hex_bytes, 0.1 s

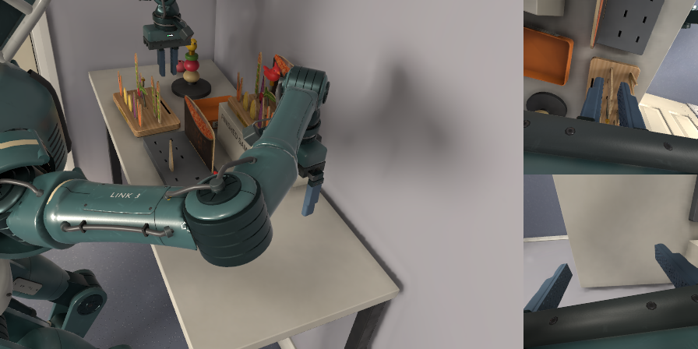R 102 543 655, 0 100 0, -56 0 83, 110. L -194 568 1139, -1 100 1, -87 0 -49, 20. Base. Camera 783, 6 62 78, 100 -10 0

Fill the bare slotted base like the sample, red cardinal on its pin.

8008008008008008000009297B17E280480B811D14800800800
